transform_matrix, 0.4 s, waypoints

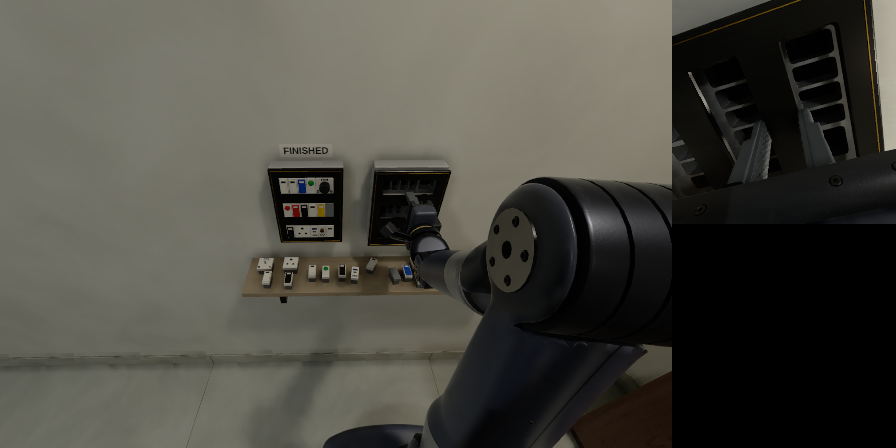R 575 -44 1072, 100 0 -1, 1 0 100, 28. Base. Camera 26 152 1459, 77 -1 -64, -2 -100 0
matrix: -0.004 0.008 1.000 0.575 1.000 0.004 0.004 -0.044 -0.004 1.000 -0.008 1.072; gripper: 0.028
base: 0.000 0.000 0.000

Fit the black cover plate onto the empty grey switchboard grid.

matrix: -0.013 -0.008 1.000 0.590 1.000 -0.003 0.013 -0.045 0.003 1.000 0.008 1.073; gripper: 0.018
